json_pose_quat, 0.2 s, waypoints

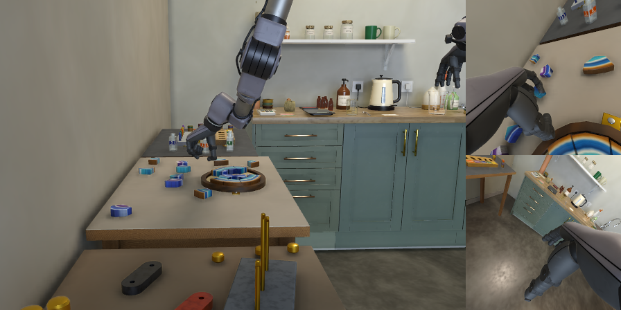R 344 -357 303, 0 0 -100, 100 0 0, 96, tips 15 -12 123, 26 105 124, 5 106 125, -16 106 122, -40 102 103. L 318 498 44, 0 -1 -100, -62 -78 1, 28, tips 16 -17 108, 24 -76 110, 5 -43 74, -11 -40 66, -27 -38 59. Base. Camera -1192 473 375, 98 -5 -20, -5 -100 0
{"right": {"position": [0.344, -0.357, 0.303], "rotation": [0.000, -0.707, -0.707, 0.000], "gripper": 0.096, "thumb": [0.015, -0.012, 0.123], "index": [0.026, 0.105, 0.124], "middle": [0.005, 0.106, 0.125], "ring": [-0.016, 0.106, 0.122], "little": [-0.040, 0.102, 0.103]}, "left": {"position": [0.318, 0.498, 0.044], "rotation": [0.003, 0.944, -0.330, 0.000], "gripper": 0.028, "thumb": [0.016, -0.017, 0.108], "index": [0.024, -0.076, 0.110], "middle": [0.005, -0.043, 0.074], "ring": [-0.011, -0.040, 0.066], "little": [-0.027, -0.038, 0.059]}, "base": [0.000, 0.000, 0.000]}

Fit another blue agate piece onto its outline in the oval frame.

{"right": {"position": [0.344, -0.358, 0.303]}, "left": {"position": [0.334, 0.543, 0.042], "rotation": [-0.001, 0.968, -0.250, -0.001], "thumb": [0.016, -0.016, 0.108], "middle": [0.005, -0.044, 0.074]}}
